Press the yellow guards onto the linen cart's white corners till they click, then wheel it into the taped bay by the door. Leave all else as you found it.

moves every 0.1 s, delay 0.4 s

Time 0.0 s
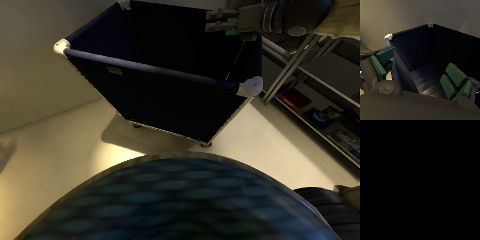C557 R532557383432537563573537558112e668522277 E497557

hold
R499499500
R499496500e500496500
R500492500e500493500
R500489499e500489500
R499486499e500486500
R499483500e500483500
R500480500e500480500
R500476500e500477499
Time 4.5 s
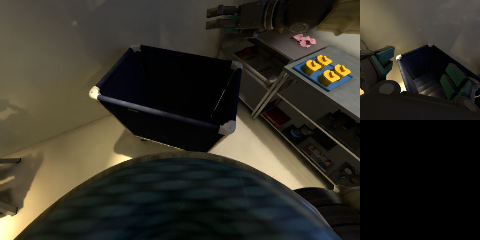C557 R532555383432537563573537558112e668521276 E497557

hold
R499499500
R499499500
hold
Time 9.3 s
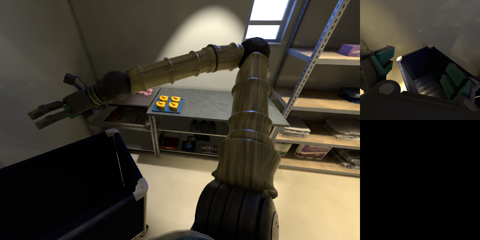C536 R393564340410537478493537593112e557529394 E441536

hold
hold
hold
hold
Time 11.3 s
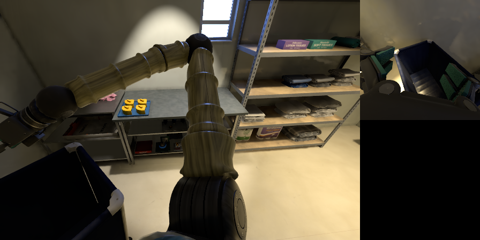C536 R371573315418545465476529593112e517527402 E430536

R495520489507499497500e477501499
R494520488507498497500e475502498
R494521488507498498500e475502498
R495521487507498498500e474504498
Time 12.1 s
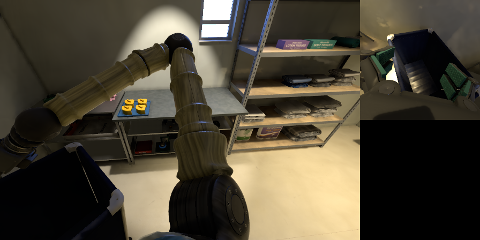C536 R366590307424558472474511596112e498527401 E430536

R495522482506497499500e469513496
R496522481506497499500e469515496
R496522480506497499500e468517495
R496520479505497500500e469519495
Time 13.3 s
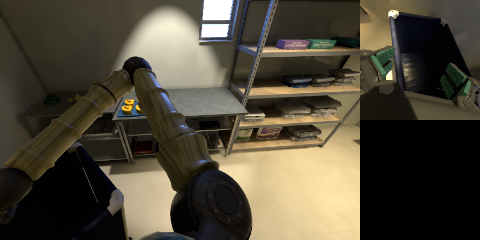C536 R361618281430569479461489591112e458546396 E430536

R501513475501498502500e477532490
R501511477e480533491
R501510477500499502500e481533489
R502509477e482533488
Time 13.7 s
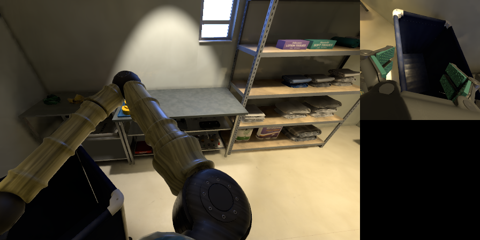C536 R360625270430568479458485590112e446558392 E430536

R502507478499499502500e485532490
R502506479498500502500e487532490
R502506481e488531490
R502506482499500502500e489532487
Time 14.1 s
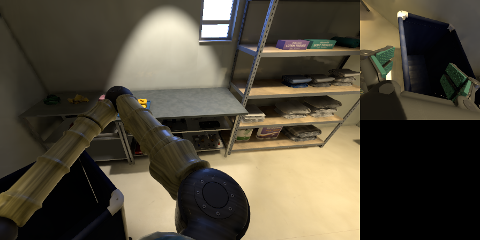C536 R361630260429567478457483589112e436572387 E430536

R502505483498501502500e491531489
R503503484498501502500e492529489
R503503485498501502500e493528488
R502502486498501501500e495528490
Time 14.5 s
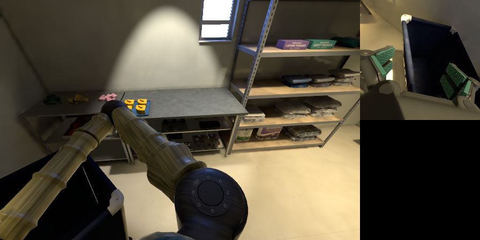C536 R361633251428565477457484589112e430586382 E430536

R502502487498501501500e495525488
R502502489498502501500e496523490
R502501490498502501500e497521492
R501501492498501501500e499520492
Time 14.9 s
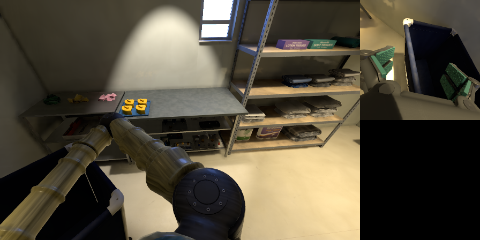C536 R362635244426562476459486590112e425602376 E430536

R501501493498501501500e500519493
R501500494e499515493
R502500494499501500500e498512493
R501500495499501500500e499511494
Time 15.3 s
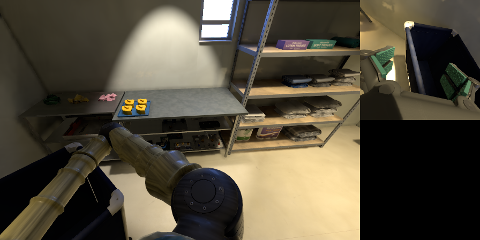C536 R363635240424561476461488591112e424609373 E430536

R501500496499501500500e500509496
R500500498499501501500e500506497
R500500498e500504498
hold
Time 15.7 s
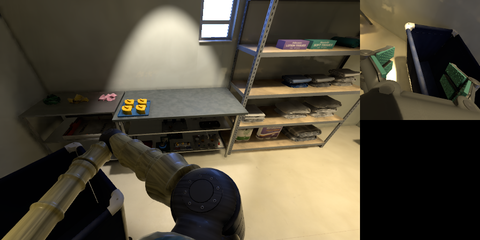C536 R364635237424560476463490592112e423617369 E430536

hold
hold
hold
E503500
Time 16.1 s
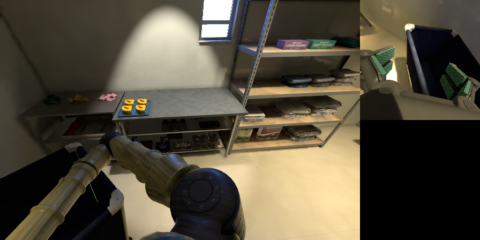C536 R364636236423559476464490593112e423619368 E430536

E520502
E548504
E582507
E612510
E633512
E642513
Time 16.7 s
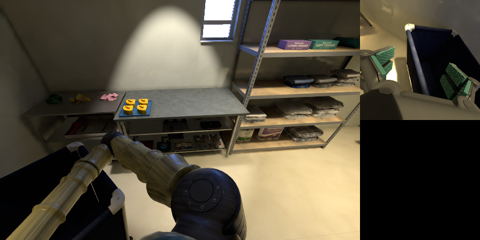C536 R364636239423559478466490593112e426619370 E431536

E640513
E625512
E600509
E566506
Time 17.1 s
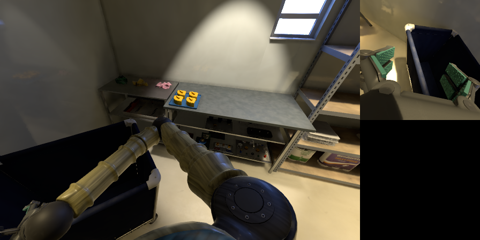C539 R385635304421559518515490598112e503618387 E460539

hold
hold
hold
hold
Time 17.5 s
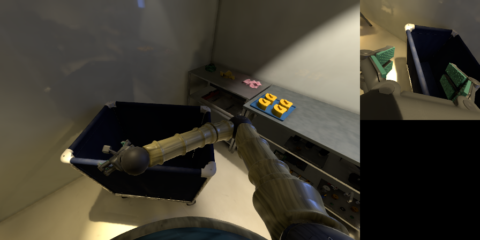C541 R433634348439559553559490580112e577617367 E488541

hold
hold
hold
B500500499
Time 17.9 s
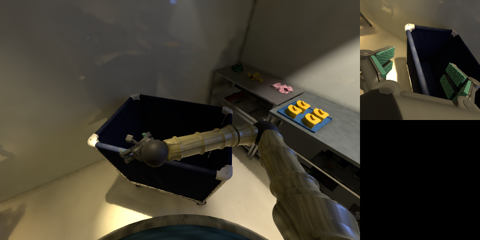C542 R448634355446559560569490572112e592617357 E495542

B501500495
B502500489
B502500484
B503500479
R501500499 B504500473
B505500468
B505500464
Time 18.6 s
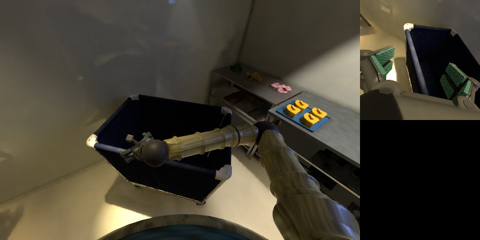C542 R448634355446559560569490572112e593617357 E495542

B506500459
B507500455
B507500450
R501500501 B508500446
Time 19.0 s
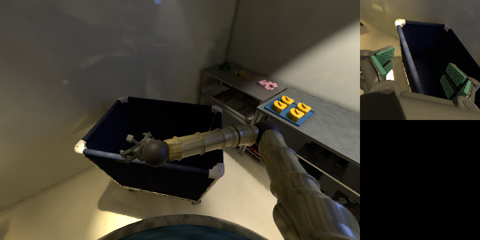C542 R448634355446559560569490572112e593617357 E495542

B509499442
B509499439
B509499435
R500500499500501500500 B510499431
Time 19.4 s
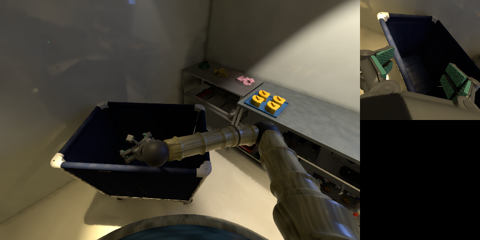C542 R448634355446559559569490572112e596617355 E495542

B511499429
R500500500 B511499427
B512499423
B512499421
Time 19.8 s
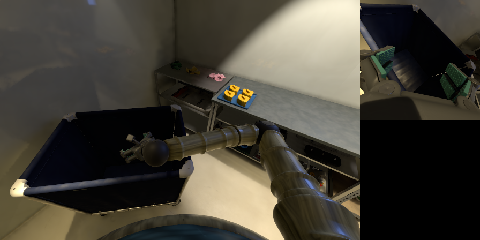C542 R448634355446559559569490572112e593617357 E495542

B512499421
B512499419
B512499418
B512499416
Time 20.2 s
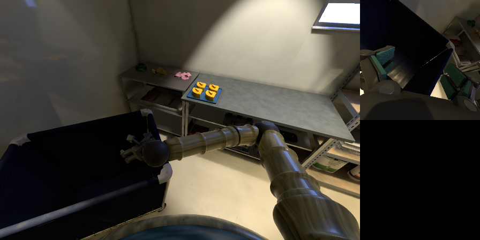C542 R448634355446559560569491572112e593617357 E495542

B512499416
B512499416
B513499415
B513499416
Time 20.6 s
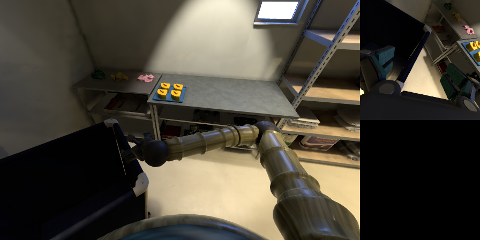C542 R448634355446559560569491572112e593617357 E495542

B512499417
B512499418
B512499419
B511499422
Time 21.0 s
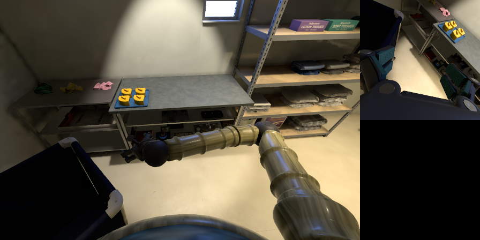C542 R448634355446559560569491572112e597617354 E495542

B511499423
B511499426
B511499429
B510499432
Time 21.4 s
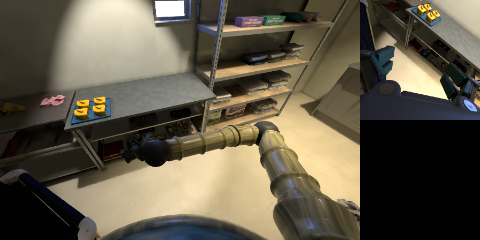C542 R448634355446559560569491572112e593617357 E495542

B510499434
B509499438
B508499442
B508499446
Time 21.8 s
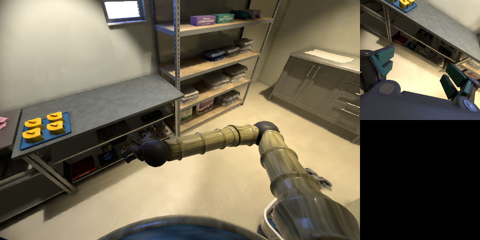C542 R448634355446559560569491572112e593617357 E495542

B508499450
R499500500 B507499455
B506499459
B505499464
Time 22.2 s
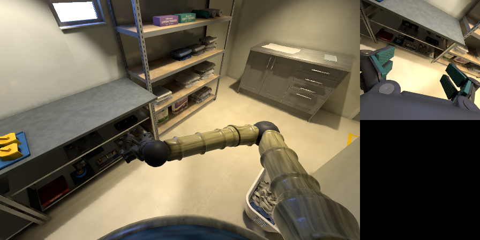C542 R448634355446559560569491572112e593617357 E495542

B504499469
R499500499 B504499474
B503499479
R499500500 B502499484
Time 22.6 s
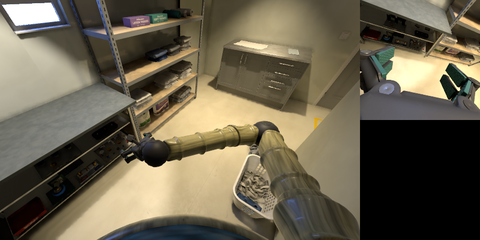C542 R448634355446559560569491572112e593617357 E495542

R498499499500499500500 B501499489
B501499494
R499500500
hold
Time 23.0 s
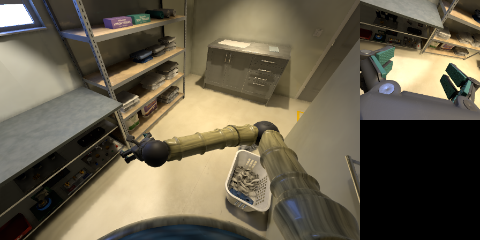C542 R448634355446559560569491572112e592617357 E495542

hold
hold
hold
hold
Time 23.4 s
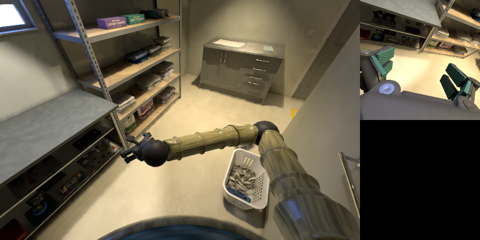C542 R448634355446559559569491572112e593617357 E495542

B502500502
B508500509
B517500521
B525501534
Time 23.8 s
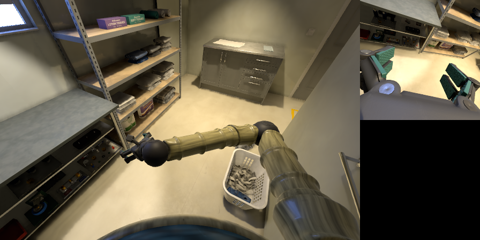C542 R448634355446559559569491572112e593617357 E495542

R498502502 B533502547
R497501501 B541503555
B549503561
B554504566
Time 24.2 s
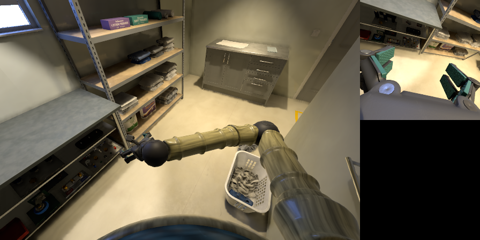C542 R448633356445559560569491572112e594617355 E495542

R499501501 B558505572
B562505575
B565506576
B566506578
